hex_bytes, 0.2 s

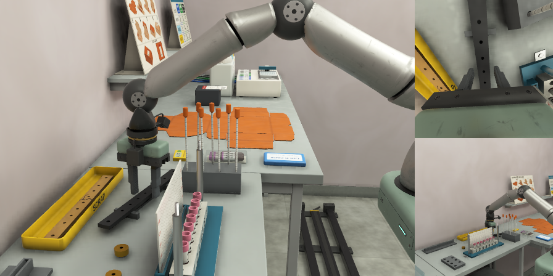R -146 413 913, 0 100 0, 92 0 -38, 46. Camera 442, 0 30 95, 100 0 0

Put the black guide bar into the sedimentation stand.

80080281680080080095A
